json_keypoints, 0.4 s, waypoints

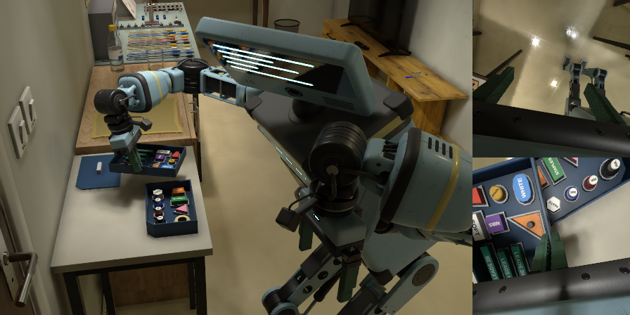R 461 -377 889, -22 13 -97, 49 87 1, 4. L 297 361 1096, 0 0 -100, 0 -100 0, 110. Base. Camera 636 839 1641, -32 -80 -52, -93 37 0
{"right": {"points": [487.8, -393.0, 1004.6, 455.5, -387.1, 888.6, 467.0, -366.6, 888.8]}, "left": {"points": [297.3, 361.4, 1216.1, 297.4, 296.4, 1096.1, 297.3, 426.4, 1096.1]}, "base": [0.0, 0.0, 0.000]}

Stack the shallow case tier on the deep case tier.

{"right": {"points": [465.9, -319.6, 1004.2, 434.3, -328.9, 888.4, 434.3, -308.9, 888.5]}, "left": {"points": [297.1, 361.6, 1215.2, 297.2, 296.5, 1095.3, 297.1, 426.5, 1095.1]}}
